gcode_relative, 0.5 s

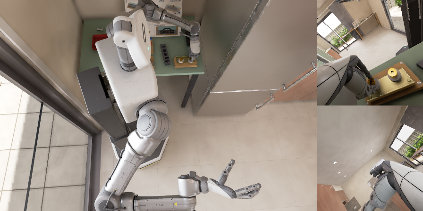R 312 -531 470, 96 24 13, 18 -91 37, 104, tips 9 -10 133, 25 112 135, 7 113 135, -11 113 131. L 558 259 58, 0 0 -100, 18 98 0, 8, tips 16 -33 134, 17 -68 135, 7 -48 68, -11 -47 60. Base. Camera -22 -415 1263, 16 32 -93, 92 -39 2

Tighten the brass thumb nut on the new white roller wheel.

T1 G91 G1 X0.7 Y-0.5 Z-0.4
T2 G91 G1 X0.6 Y-0.1 Z-1.0 A0.3 B-0.2 C16.6 S11.6
T2 M100 (thumb) -0.8 12.5 2.8
T2 M100 (index) -1.4 -12.5 3.3
